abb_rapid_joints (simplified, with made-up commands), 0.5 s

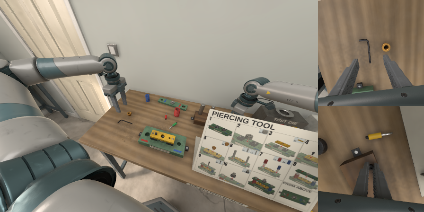R joints 99 22 -109 81 -80 76 -15, 688 -114 917, 0 0 -100, -95 31 0, 10. L joints -29 98 32 124 97 -88 -40, 422 481 990, 0 0 -100, 98 21 0, 60. Torso joints 686. Base. Head 31 41. Camera 127 45 1419, 64 38 -66, 51 -86 0
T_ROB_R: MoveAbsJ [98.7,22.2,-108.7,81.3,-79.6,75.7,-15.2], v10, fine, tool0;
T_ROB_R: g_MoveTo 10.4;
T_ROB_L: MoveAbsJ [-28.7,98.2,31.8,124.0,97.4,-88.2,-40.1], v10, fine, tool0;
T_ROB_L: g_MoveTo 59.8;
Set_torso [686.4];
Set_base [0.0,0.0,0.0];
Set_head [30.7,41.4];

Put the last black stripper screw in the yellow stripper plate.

T_ROB_R: MoveAbsJ [103.9,20.5,-105.0,78.9,-75.3,82.7,-21.5], v150, fine, tool0;
T_ROB_R: g_MoveTo 0.3;
T_ROB_L: MoveAbsJ [-28.7,98.2,31.7,123.9,97.4,-88.3,-40.2], v10, fine, tool0;
